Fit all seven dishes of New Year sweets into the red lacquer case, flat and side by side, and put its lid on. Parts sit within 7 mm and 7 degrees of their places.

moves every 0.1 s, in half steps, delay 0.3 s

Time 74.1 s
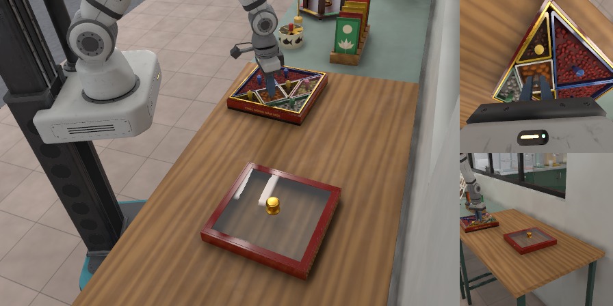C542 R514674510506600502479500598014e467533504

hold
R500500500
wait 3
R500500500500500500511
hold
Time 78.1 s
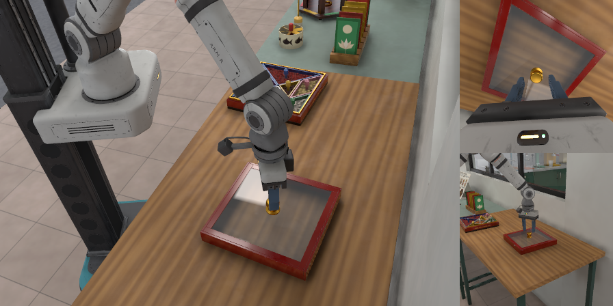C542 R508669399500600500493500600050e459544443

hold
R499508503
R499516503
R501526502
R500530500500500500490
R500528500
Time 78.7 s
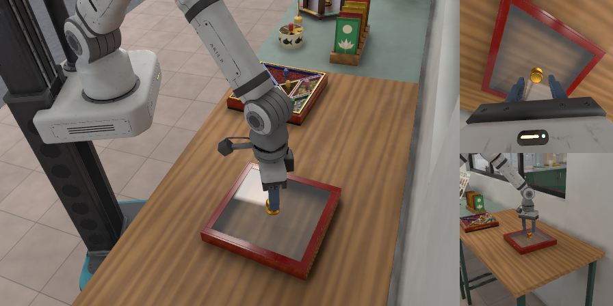C542 R508669399500600500493500600050e459545443

R500520500500500500467
R500508500
hold
R498500501
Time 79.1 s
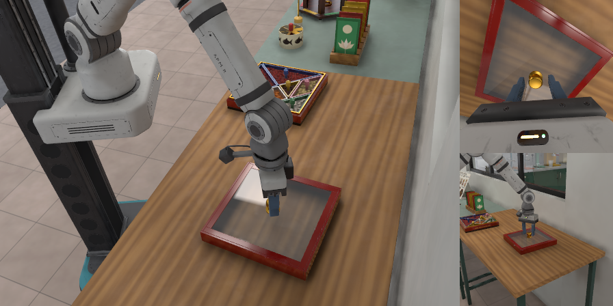C542 R508675400500600500493500600044e461548442

hold
R500490504
R500474513
R505442530
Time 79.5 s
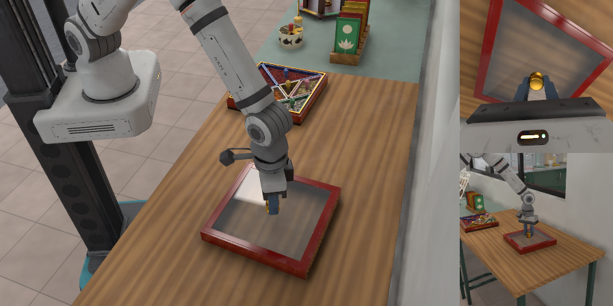C542 R508676400500600500493500600029e461548441

R507416553
R509416582
R511436605
R513466621
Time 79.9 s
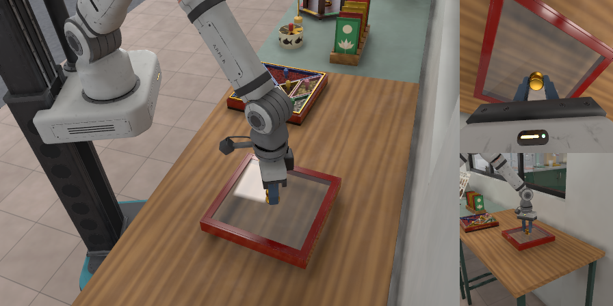C542 R508669404500600500493500600029e460544444

R513486627
R514496631502502499500
R514498631
R514498631
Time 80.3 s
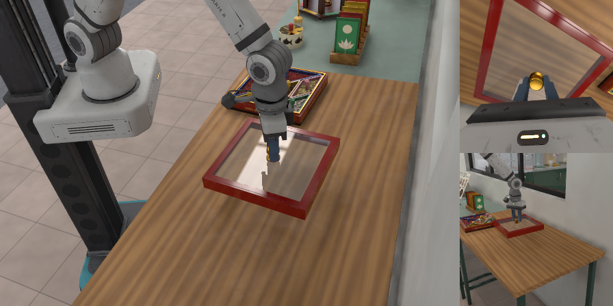C542 R510658426500600500493500600029e456532459

R514498631
R514498631
R514498631
R514498631
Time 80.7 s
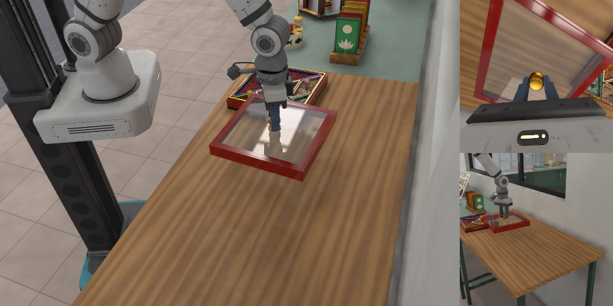C542 R513657453500600500494500600029e457528472

R514498631
R514498631
R516498630
R515498629
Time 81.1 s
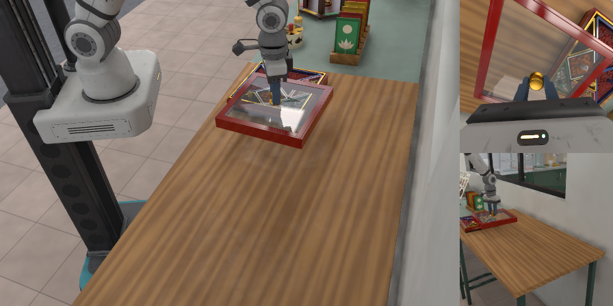C542 R516657480500600500494500600029e458526486

R515498622
R513498604
R510500584502502499500
R507504555
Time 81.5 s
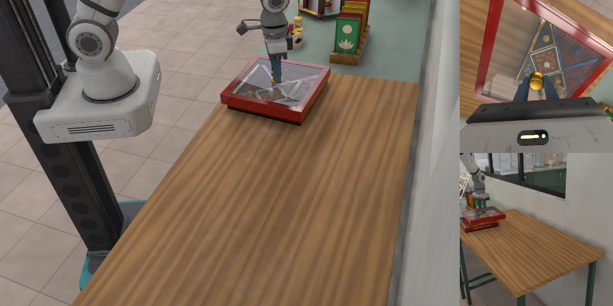C542 R519657506500600500494500600029e459527499

R505508530
R502520512
R500530504
R500526500
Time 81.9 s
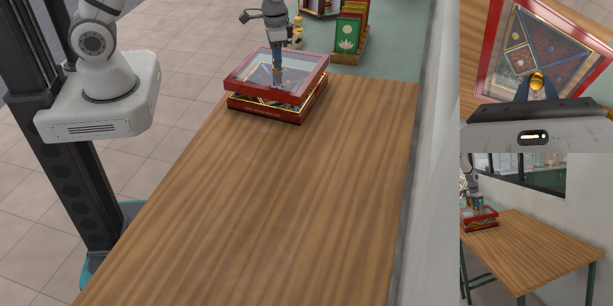C542 R520658522500600500495500600029e460528508

R500514500
R499504498
hold
hold
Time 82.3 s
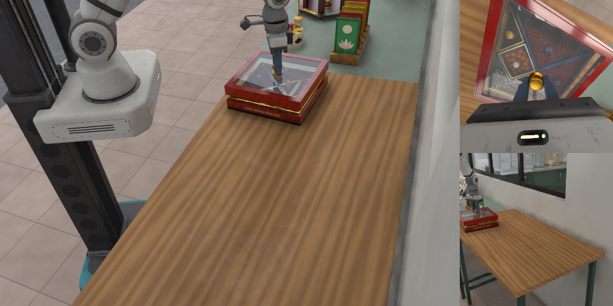C542 R521663522500600500495500600029e464531509

R500498500
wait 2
R500500500
R502502499
R502504499498498501500
R500506500
R500508500500500500500
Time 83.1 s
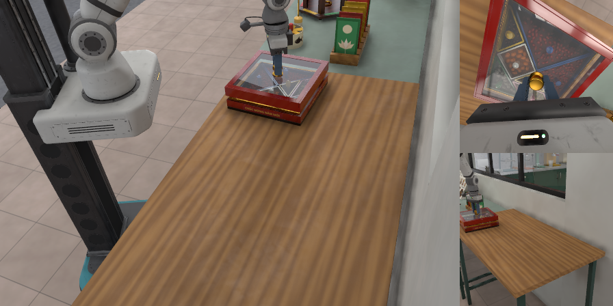C542 R520664522500600500495500600029e464532509

R499508498
R501508497
R501508497
R501506497
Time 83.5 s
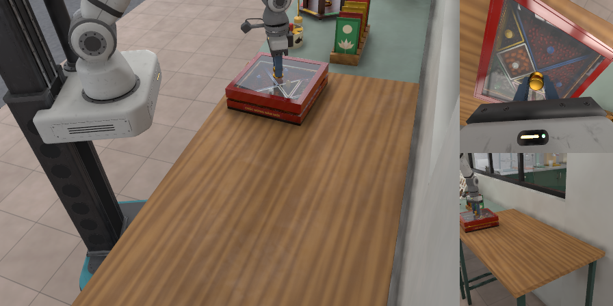C542 R521665522500600500494500600029e465533510

R499504498
R499502498
hold
hold
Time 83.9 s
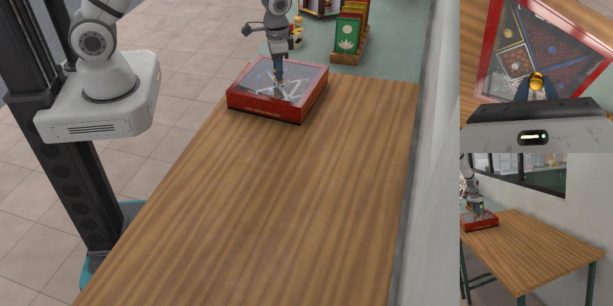C542 R521667522500600500494500600029e467534510

R500498500
hold
hold
hold
R500500500500500500511
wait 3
R499496498
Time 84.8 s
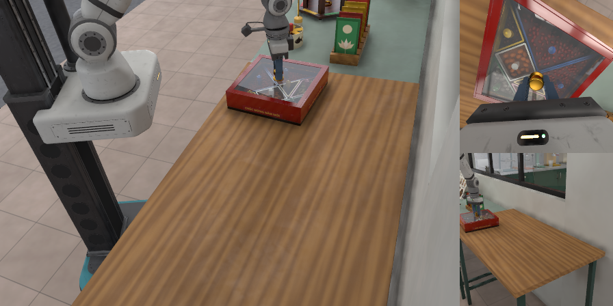C542 R521668522500600500494500600029e467534510

R499490498
R497472499
R495442498
R479416495
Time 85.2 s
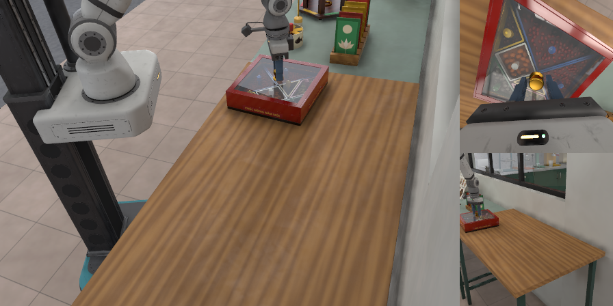C542 R521667522500600500494500600040e467534510

R442404487
R417414482
R421440482
R445468488
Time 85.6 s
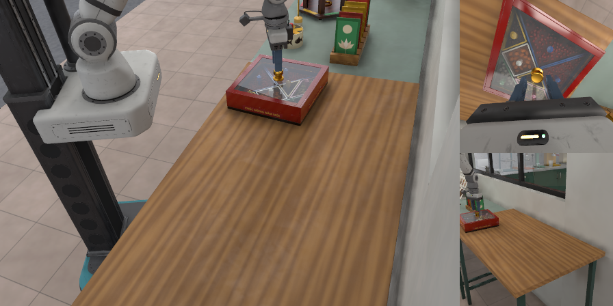C542 R519657521500600500494500600040e459528508

R475490494
hold
R500500500
hold
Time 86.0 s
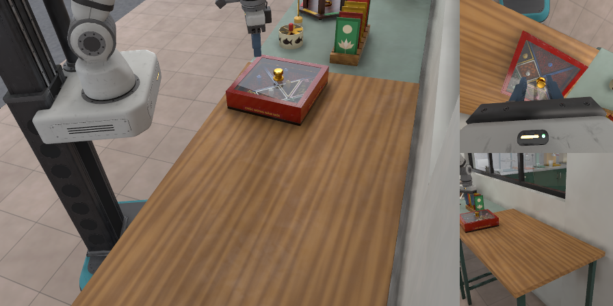C542 R505643518501600500494500600040e442517504

hold
hold
hold
hold
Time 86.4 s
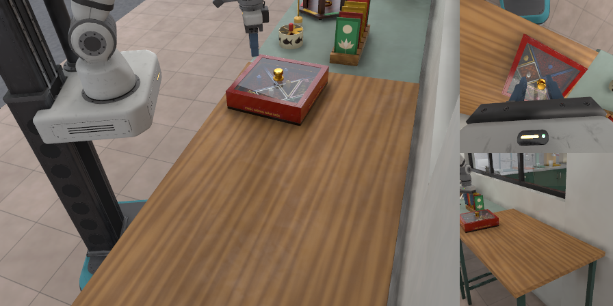C542 R504643518500600500494500600040e441517504

hold
hold
hold
hold
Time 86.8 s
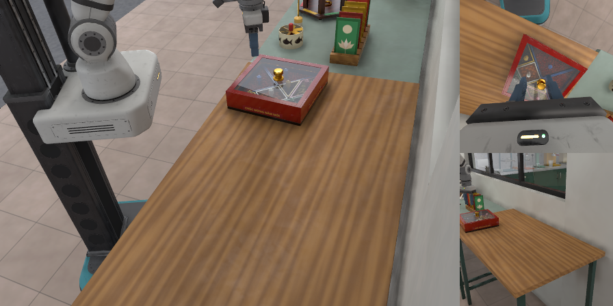C542 R504643518500600500494500600040e441517504

hold
hold
hold
hold
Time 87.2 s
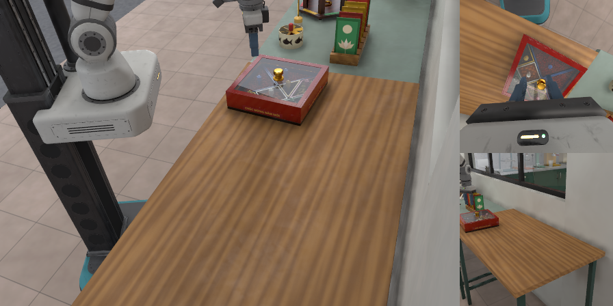C542 R504643518500600500494500600040e441517504

done
